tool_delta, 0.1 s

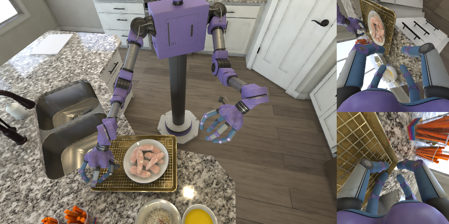R -423 845 242, -37 72 -58, -87 -48 -5, 38, tips 0 -29 179, 29 0 179, 0 29 179, -25 -8 177. L 160 719 415, -69 68 -26, 25 56 79, 70, tips 0 45 179, 44 0 179, 0 -45 179, -45 0 179. Camera 892, -5 79 61, 100 6 0

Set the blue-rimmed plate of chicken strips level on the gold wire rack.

R488546529500500498503t500496502i501500500m500500500r490512503 L500500501t500500500i501500500m500500500r500500500
